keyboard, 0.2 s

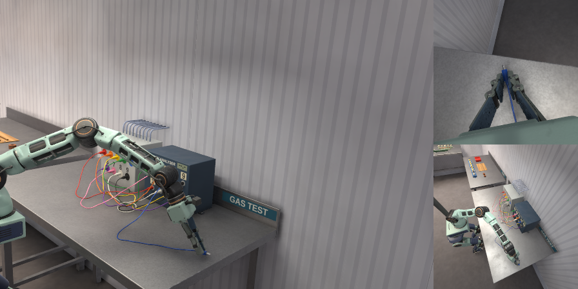R -4 705 1280, 48 86 -14, -28 0 -96, 12. Base. Camera 741, 2 24 97, 100 -8 0

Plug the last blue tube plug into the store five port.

> a16 r27 w21 q1 x12
